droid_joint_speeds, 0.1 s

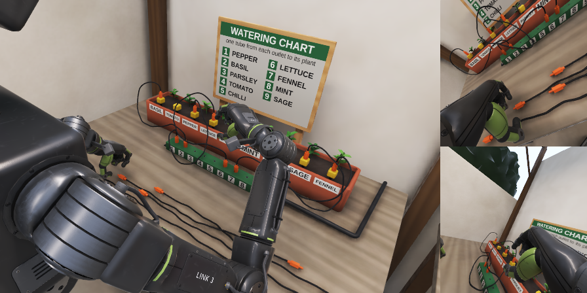R joints 33 25 -11 102 90 -62 -28, 518 -77 256, 19 72 -67, 44 54 71, 22, tips 15 21 124, 15 73 125, 6 43 74, -10 40 66, -21 39 59. L joints 28 55 -56 139 18 -88 73, 361 197 41, 0 0 -100, -100 -10 0, 26, tips 16 -18 107, 16 -75 108, 7 -44 74, -10 -41 66, -21 -39 60. Torso joints 414. Base. Camera -79 -469 664, 70 45 -56, 58 -81 8

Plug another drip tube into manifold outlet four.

[0.00, -0.09, -0.02, -0.11, 0.18, -0.07, -0.25, 0.77, 0.000, 0.000, 0.000, 0.000, 0.000, 0.000, 0.000, 0.000, 0.000, 0.000, 0.000, 0.000, 0.000, 0.000, 0.000, 0.00, 0.00, 0.00, 0.00, 0.00, 0.00, 0.00, 0.72, 0.000, 0.000, 0.000, 0.000, 0.000, 0.000, 0.000, 0.000, 0.000, 0.000, 0.000, 0.000, 0.000, 0.000, 0.000, 0.000, 0.000, 0.000, 0.00]
